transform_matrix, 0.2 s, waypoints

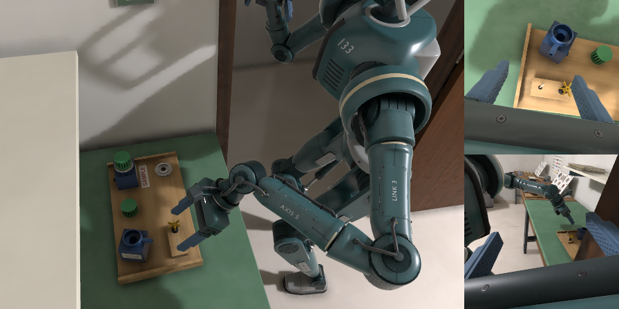R 291 -131 382, -3 100 -7, 93 5 35, 110. L 472 405 143, 66 18 -72, 27 -96 0, 82. Base. Camera 378 843 918, -1 -65 -76, -100 -4 5
right matrix: -0.354 0.935 -0.029 0.291 0.058 0.053 0.997 -0.131 0.933 0.351 -0.073 0.382; gripper: 0.110
left matrix: 0.698 0.269 0.664 0.472 0.195 -0.963 0.185 0.405 0.689 0.001 -0.725 0.143; gripper: 0.082
base: 0.000 0.000 0.000

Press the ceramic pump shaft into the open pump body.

left matrix: 0.698 0.269 0.664 0.484 0.199 -0.963 0.180 0.408 0.688 0.007 -0.726 0.123; gripper: 0.070
